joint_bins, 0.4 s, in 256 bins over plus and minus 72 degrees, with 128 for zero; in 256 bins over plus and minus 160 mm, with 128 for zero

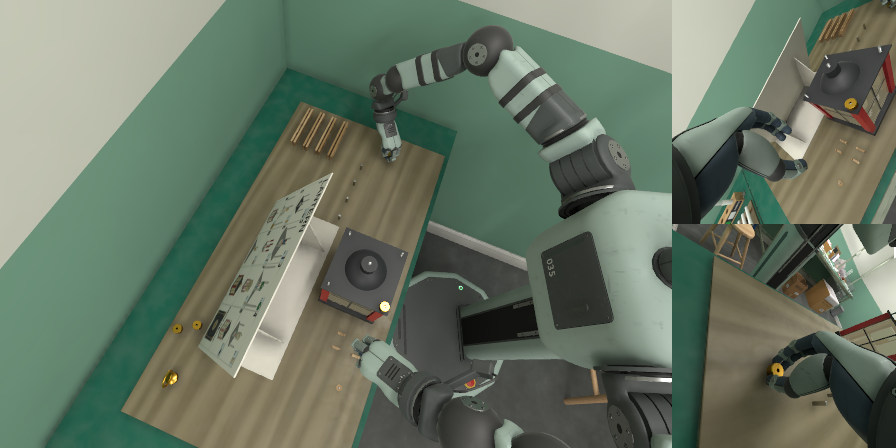R joints 111 50 1 70 11 -69 -168, 371 -461 22, 0 0 -100, -44 90 0, 14, tips 13 26 104, 20 53 106, 5 53 105, -8 34 51. L joints 162 29 22 124 14 -13 -42, 455 139 290, 0 0 -100, -78 63 0, 39, tips 13 -14 104, 20 -66 105, 6 -66 105, -8 -34 55. Torso joints 728. Base. Camera 572 147 880, -6 -38 -92, -100 -5 8

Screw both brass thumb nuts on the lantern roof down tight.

144 120 109 139 105 126 145 2 128 128 128 128 128 128 128 128 128 128 128 126 127 117 135 137 135 146 158 125 128 128 128 128 128 128 128 128 128 128 128 128 128 128 128 128
